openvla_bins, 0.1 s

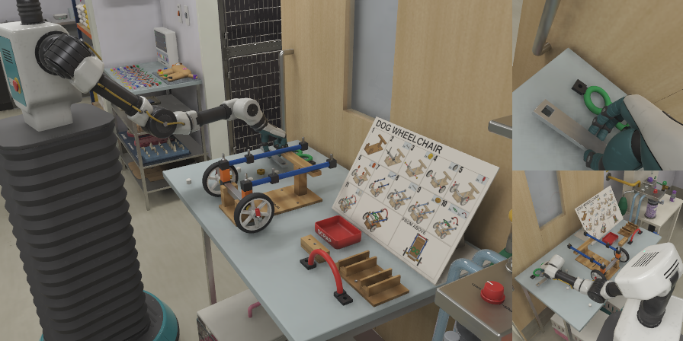R 67 -62 1808, 5 91 42, 90 -22 37, 19, tips 15 28 124, 23 62 125, 6 61 125, -10 40 61, -21 40 55. Base. Camera 734, -5 -91 -42

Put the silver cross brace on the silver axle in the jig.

128 127 127 128 128 128 11 128 128 128 128 128 128 128 128 128 128 128 128 128 128 128 128 128 128
